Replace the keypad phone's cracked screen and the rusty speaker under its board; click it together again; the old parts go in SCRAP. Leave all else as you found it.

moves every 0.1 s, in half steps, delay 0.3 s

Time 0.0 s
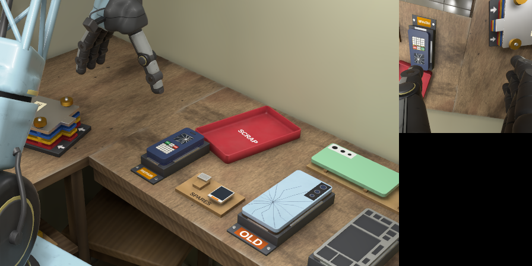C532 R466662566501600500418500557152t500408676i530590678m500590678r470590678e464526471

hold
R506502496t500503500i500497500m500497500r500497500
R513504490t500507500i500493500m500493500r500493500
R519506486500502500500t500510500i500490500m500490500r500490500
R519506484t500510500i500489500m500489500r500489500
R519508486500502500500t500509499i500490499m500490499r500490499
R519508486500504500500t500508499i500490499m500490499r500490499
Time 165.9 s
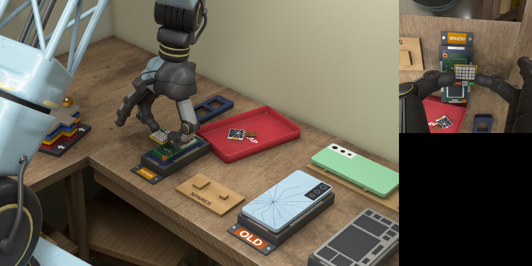C532 R490689542488599492427497569032t500471658i530600674m500526660r470600673e485534471

R501502498
hold
hold
hold
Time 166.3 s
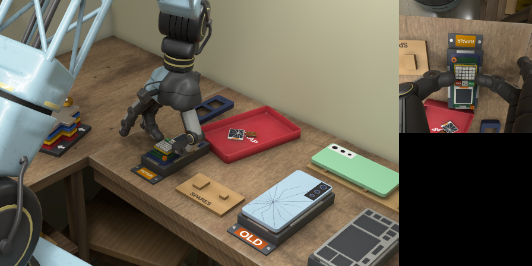C532 R491691541489599493427497569032t500471658i530600674m500526660r470600673e486535471

R500502500
R500506500
R500508500
R500506500
hold
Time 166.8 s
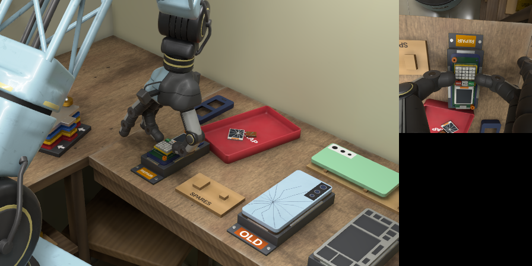C532 R491692541489599492427497569032t500471658i530600674m500526660r470600673e486535472

hold
Rt500502499m500496499
R500502500t500501500m500499500
Rt500499500m500501500
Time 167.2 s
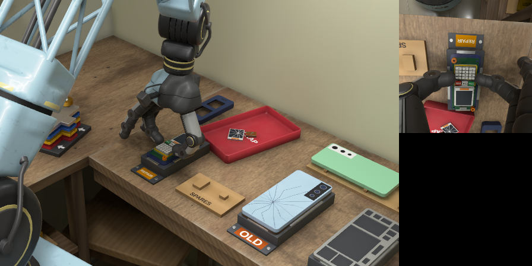C532 R491693541489599492427497569032t500471658i530600674m500526660r470600673e486536472

hold
Rt500498500m500502500
Rt500498500m500502500
Rt500496500m500504500
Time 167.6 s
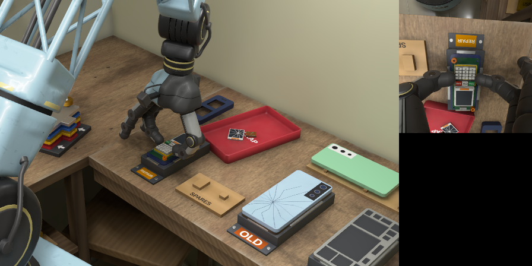C532 R491693541489599492427497569033t500471658i530600674m500526660r470600673e486536472

Rt500494500m500504500
Rt500494500
Rt500495500
Ri500504498m500501500r500505498
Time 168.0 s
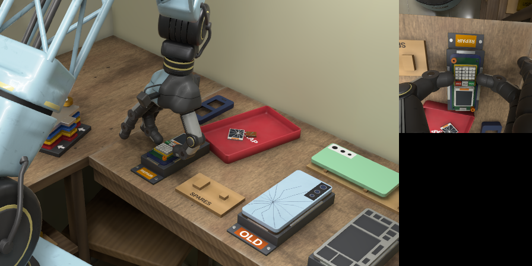C532 R491693541489599492427497569037t500468658i530600674m500529660r470600673e486536472

Rt500501500i500514492r500513492
Ri500516490r500518488
R500496500i500516489r500517488
R500492500501498498500i500512491r500513491
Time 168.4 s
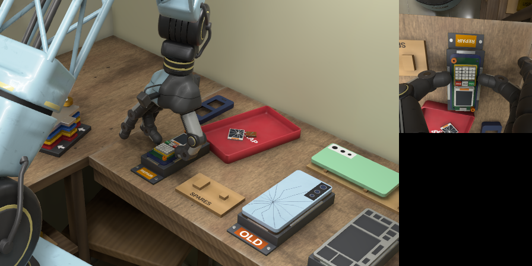C532 R491693541489599492427497569045t500463658i530605672m500532660r470604671e486536472

R499486497507500488500i500509493r500508494
R497482497515500478500
R494484498513500484500i500502498r500501499
R498494499505500493500r500504497
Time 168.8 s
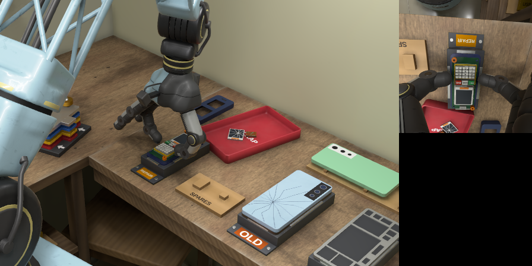C532 R491692541491599493427498568043t500465658i530621660m500532660r470622659e486535472

hold
Ri500503497r500502498
R498498499
hold
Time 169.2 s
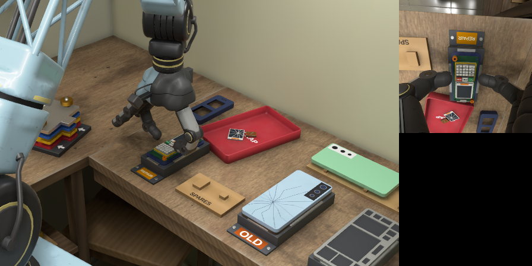C532 R491690541500600500427500568043t500465658i530622659m500532660r470624658e478530470

R508500490498500499500
R523500475497500497500
R532500470497500497500
R524500477497500497500
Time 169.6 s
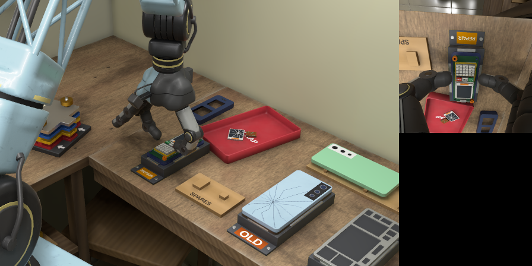C532 R491690541500600500427500568043t500465658i530622659m500532660r470625657e478530470

R514504486
R504510495
R503516499
R500520500
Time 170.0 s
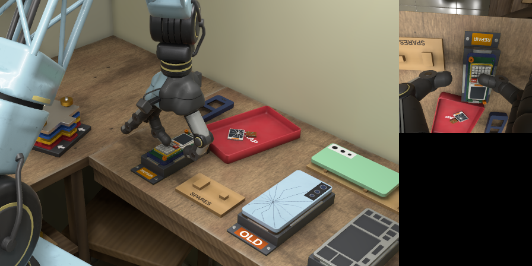C532 R497690535502600498427503568043t500465658i530622659m500532660r470624657e478529468

R501524498
R501528496m500503503
R504528495m500504505
R504526495m500505507
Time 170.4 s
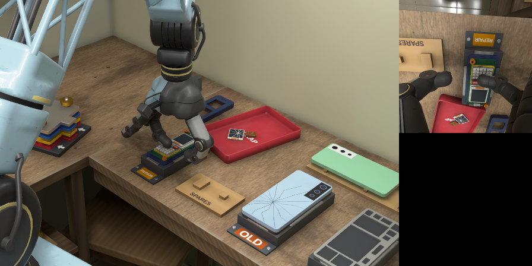C532 R497693535502600499427502568041t500465658i530622659m500530656r470624657e479530470

R504516495m500505509
R502500494m500506511
R501490496m500506511
R501486498m500506509
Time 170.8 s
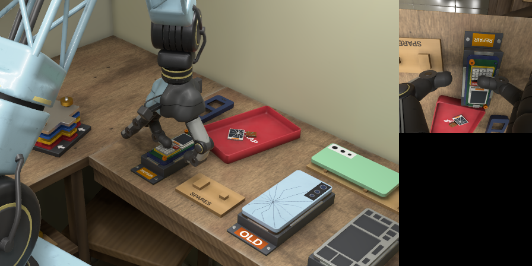C532 R497693536501600500427501568041t500465658i530622659m500530654r470624657e480531470

R487488512498500499500
R465492533501500503500
R462496536503500503500m500502500
R481498520m500497495
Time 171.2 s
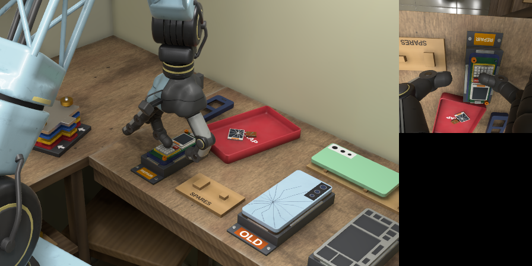C532 R497690535502600499427502568045t500465658i530622659m500534664r470624657e479529468

R496498505m500496494
R500500500
hold
hold
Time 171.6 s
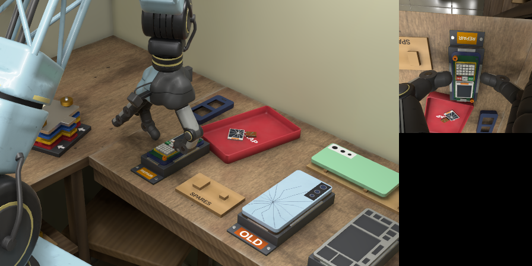C532 R491689541500600500427500568045t500465658i530622659m500534662r470624657e477530470

R511498522t500496503m500504503
R520496547
R531498568
R536498581
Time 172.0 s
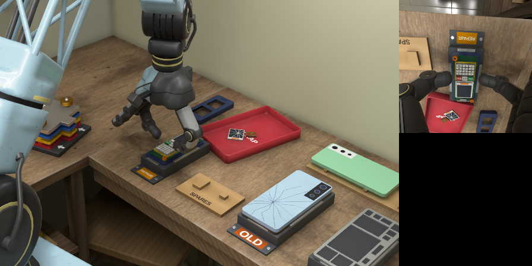C532 R492689542500600500427500568045t500465658i530622659m500533661r470624657e478530470

R539500591
R538500593502500501500
R539500591
R539500589
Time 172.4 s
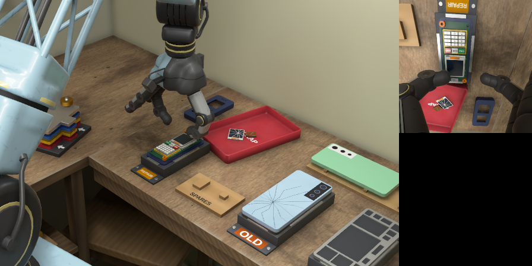C532 R499689559500600499427500568051t500462661i530622659m500536663r470624657e482539478

R537502590503502499500
R538502589
R537510584
R534520576502500501500
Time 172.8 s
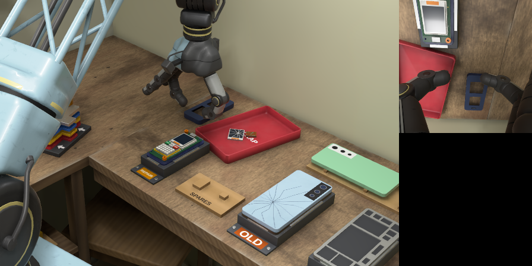C532 R506689576499600500427500569051t500462661i530622659m500536663r470624657e485548485

R522532552
R510534523
R502524505
R500510500
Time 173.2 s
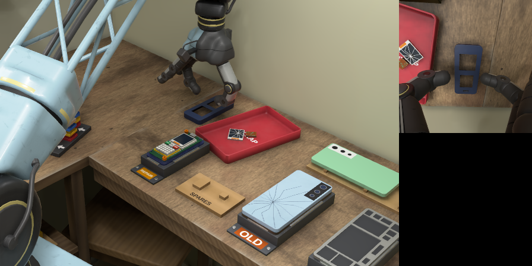C532 R513692594499600500428499569051t500462661i530622659m500536663r470624657e488564495

hold
hold
R500500500
hold
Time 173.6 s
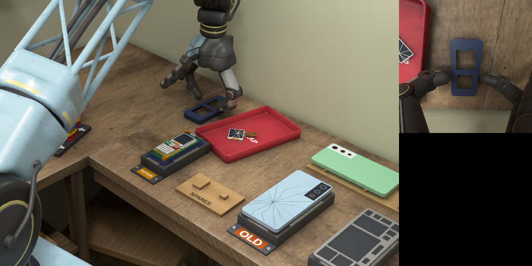C532 R513696595499600500428499569051t500462661i530622659m500536663r470624657e489569498

hold
R500506500
R500514500
R500514500
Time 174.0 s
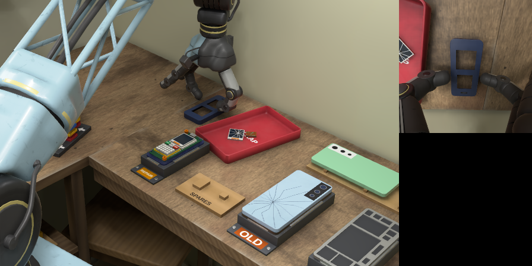C532 R513696595499600501428499569051t500462661i530622659m500536663r470624657e489569498

R498510499
R498506499
hold
hold
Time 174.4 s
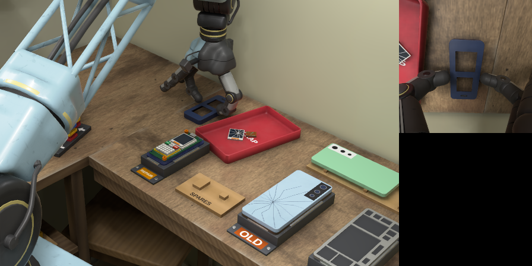C532 R513699595499600501428499569051t500462661i530622659m500536663r470624657e489570498

R501500498
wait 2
R500500500
Rt500502497i500502498m500499497
Rt500506497m500495497
hold
Rt500504499m500495499
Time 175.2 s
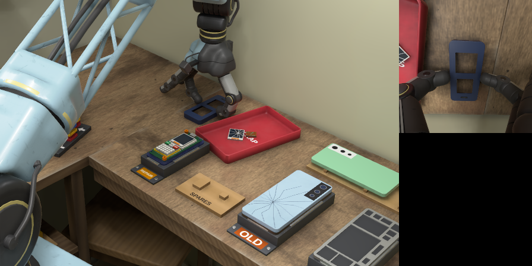C532 R513699595499600501428499569051t500462661i530622659m500536663r470624657e489570498

Rt500499501i500502498m500498500r500498502
Ri500499500r500495505
Ri500499501r500494505
Ri500499501m500499499r500496503
hold
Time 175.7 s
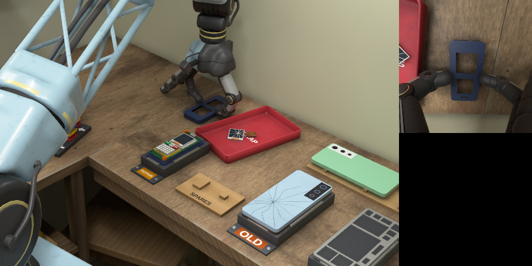C532 R513699595499600501428499569046t500464659i530621660m500534661r470624658e489570498

Rt500502498m500498499r500502498
R500500500r500503497
R500496500i500499500
R500490500
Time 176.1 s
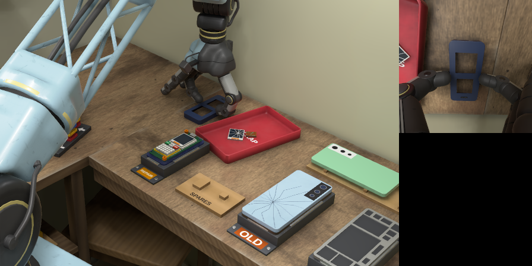C532 R513699595499600501428499569047t500463659i530619662m500533660r470615665e489570498

R500484500m500497499r500505496
R500480500i500496503
R500480500
R500480500
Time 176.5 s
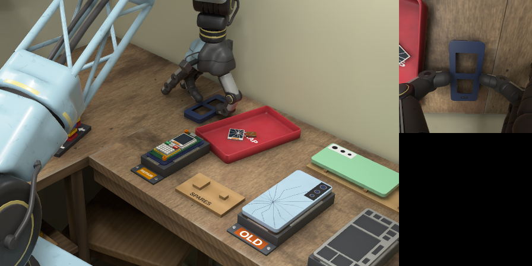C532 R513698595499600501428499569047t500464658i530617663m500534661r470613667e489570498

R500488500
hold
hold
R496476490
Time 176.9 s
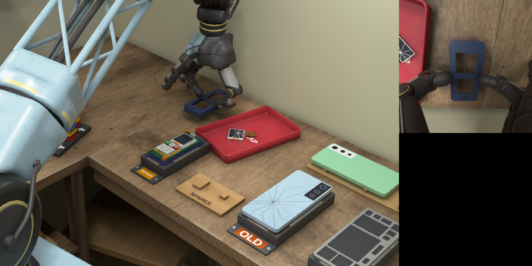C532 R513694595499600501428499569047t500464658i530614666m500534661r470614666e489567497

R491454475
R480456442
R468480414e480418453
R462492401e478420448
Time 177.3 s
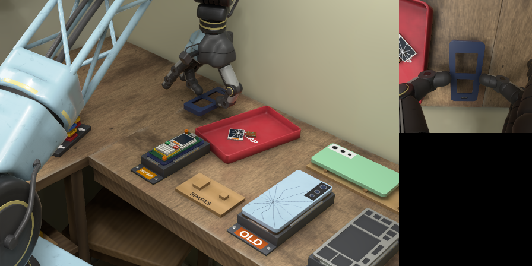C532 R513691594499600501428499569047t500464658i530613666m500534661r470614666e488563494

R461496398
R464500397
R463500399
R462498401
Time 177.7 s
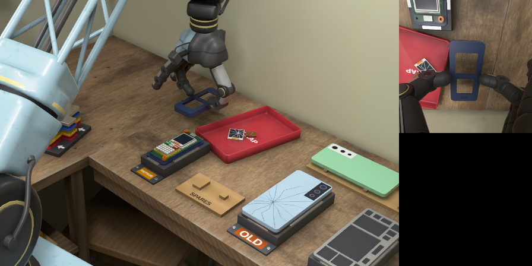C532 R507686579499600501428499569047t500464658i530613666m500534661r470614666e485549486

R465500406
R472506426
R482510449
R491510475
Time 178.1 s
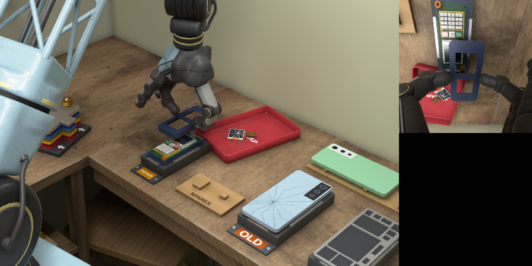C532 R499686554499600502428498569047t500464658i530613666m500534661r470614666e481534472

R497506490
hold
hold
hold
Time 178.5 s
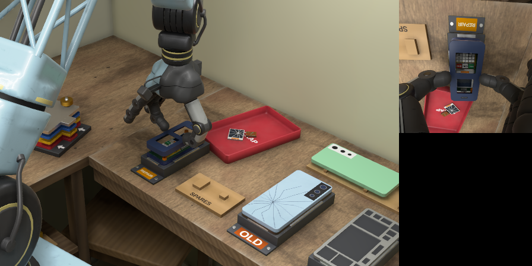C532 R495688545499600501428499569047t500464658i530613666m500534661r470614666e480531470

hold
R500508500
R500516500500498500500
R502514501
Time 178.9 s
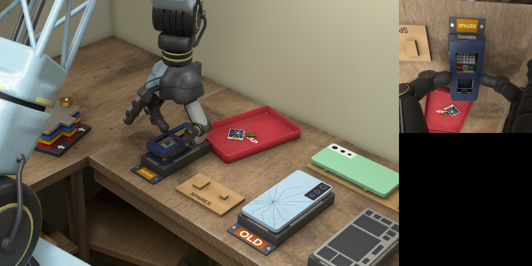C532 R495688545499600501428499569047t500464658i530613666m500534661r470614666e480531470

R502508501
R500506500
R500506500
R500504500
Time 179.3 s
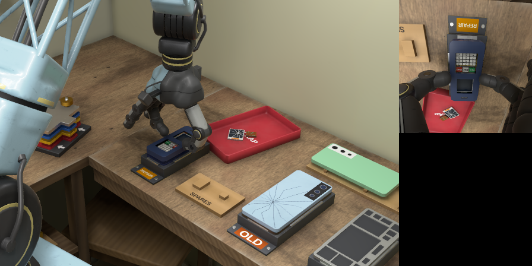C532 R495691545499600501427499568047t500464658i530613666m500534661r470614666e481533472

hold
hold
Rt500501500m500498499r500502498
Rt500501500m500500501r500501500
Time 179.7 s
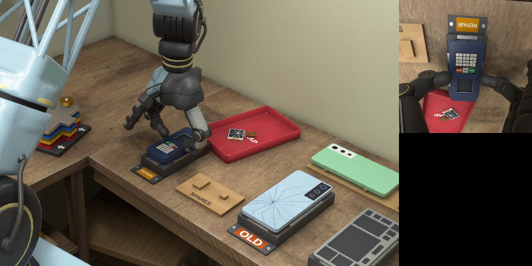C532 R495692545499600501427499568047t500464658i530613666m500534660r470614666e481533472

Rt500499501m500501500
Rr500502499
Rt500499502m500502501r500501500
Rt500498503m500502502r500499501
Rt500496506m500504505r500499500
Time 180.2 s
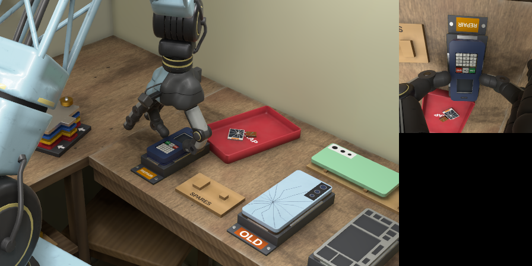C532 R495692545499600501427499568047t500463659i530613666m500534660r470614666e481533472

Rm500503504
Rt500498503m500501502
Rt500501499i500503498m500501501r500506496
R500498500i500507495m500500501r500506496
R500496500t500501498i500509493r500513490
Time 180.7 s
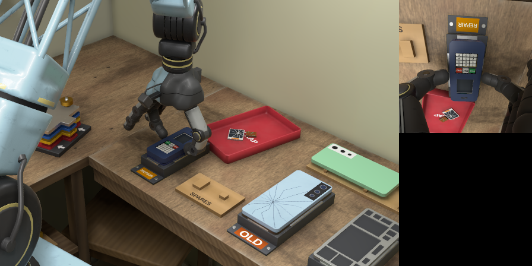C532 R495692545499600501427499568056t500459665i530613666m500538665r470609669e481533472

R500492500t500500499i500507494r500509492
R500488500r500509493
R500488500i500504496r500505495
Rr500504496
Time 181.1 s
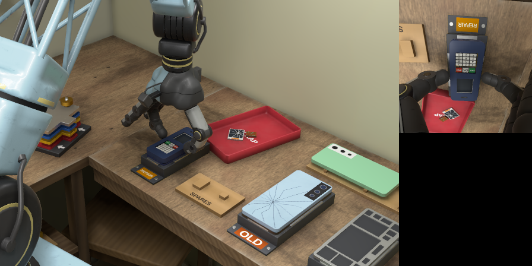C532 R495691545499600501427499568055t500460663i530621660m500538666r470617663e481533472

hold
hold
R500496500
R504494495r500501500
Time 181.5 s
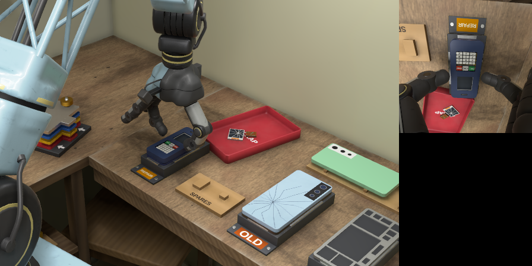C532 R495690545499600501427499568055t500460663i530620661m500538666r470624657e480532471

R521494480497500497500
R536498465496500494500
R532500468495500496500
R521502480497500497500
R510508491
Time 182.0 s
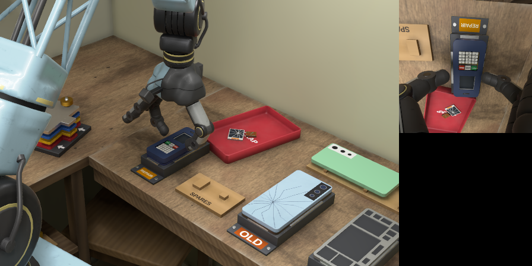C532 R497689543500600500427500568055t500460663i530621661m500538666r470626656e480531470

R501514496
R501518498
R501524498
R501528496
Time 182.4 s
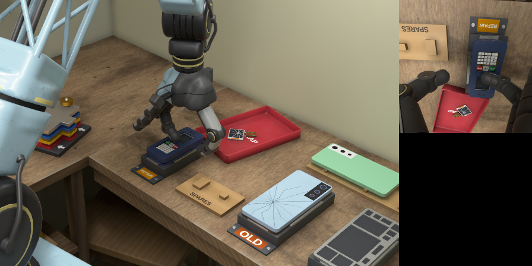C532 R502690539502600498427503568055t500460663i530621661m500538665r470625657e481531469

R501532496m500502504
R504528495m500503506
R505522493m500504508
R505510493m500505510
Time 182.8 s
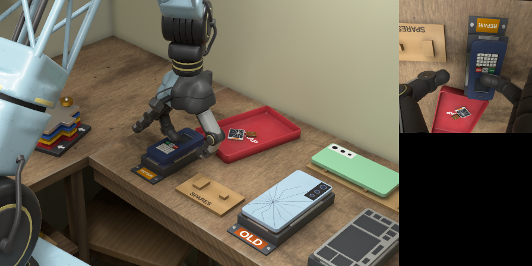C532 R502691539502600500427502568053t500460663i530621661m500536660r470625657e482532470

R504496495m500505510
R503490497m500505509
R497490503m500505506
R472492526499500502500m500504504
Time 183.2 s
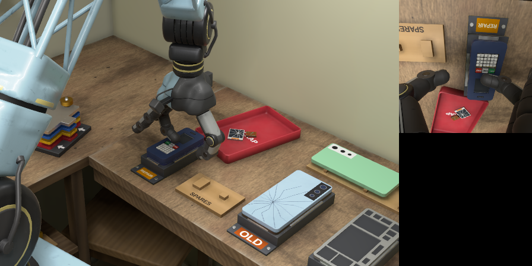C532 R502691539501600500427501568054t500460663i530621661m500537661r470625657e482532469

R452496545504500506500m500503502
R462500534m500499497
Rm500497495
Rm500497495
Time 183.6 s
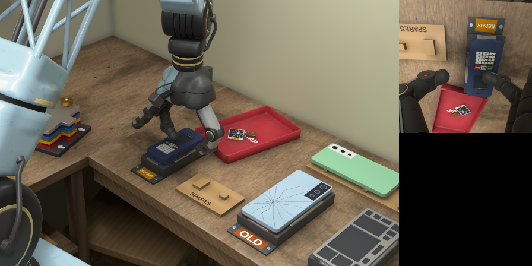C532 R499688542500600499427500568059t500460664i530621661m500542671r470625657e481531469

hold
R500496500t500498503m500502504
R500484500t500493510m500506510
R501468498t500490513m500509512
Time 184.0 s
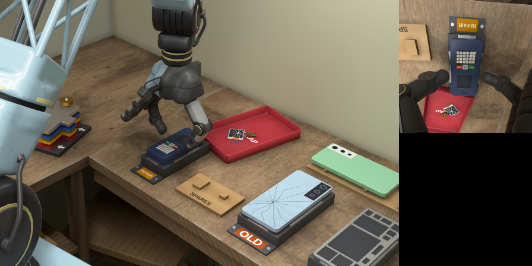C532 R495688545499600500427499568055t500460663i530621661m500539666r470625657e480532470

R500448494t500490510m500509508
R500434489t500493505
R500426483
R502428479
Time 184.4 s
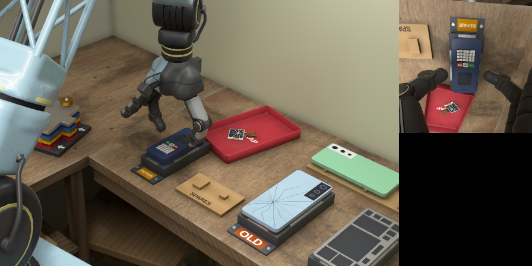C532 R495684544499600500427499568071t500452673i530621661m500547676r470625657e479528466

R503438477
R500452478
R500468485
R502480490
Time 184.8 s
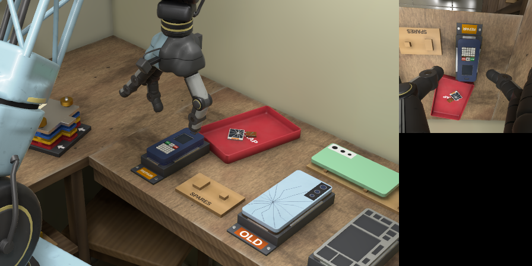C532 R496668541499600501427499568080t500447676i530621661m500550678r470625657e475520456

R501490496
hold
hold
hold
